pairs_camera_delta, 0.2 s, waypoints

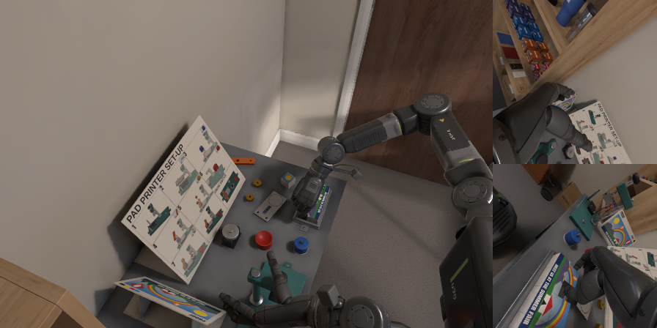R 182 144 1249, -21 54 82, -41 72 -57, 21, tips 15 21 124, 15 70 126, 7 44 63, -10 42 56, -22 41 51. L 5 216 733, -52 -48 71, 75 -66 10, 96, tips 15 12 123, 21 -106 124, 4 -106 125, -13 -107 122, -28 -104 102. Base. Camera 1903, -3 -63 -77

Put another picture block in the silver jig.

R: position x=+0 y=+0 z=+0 grip=+8 thumb thumb_x=+0 thumb_y=-6 thumb_z=+0 index index_x=+0 index_y=+7 index_z=+0 middle middle_x=+0 middle_y=-1 middle_z=+6 ring ring_x=+0 ring_y=-2 ring_z=+3 little little_x=+1 little_y=-3 little_z=+3 | L: position x=+0 y=+0 z=+0 rotation rx=+0.1 ry=+0.0 rz=+0.0 | base forward=+0 left=+0 turn_left=+0.0
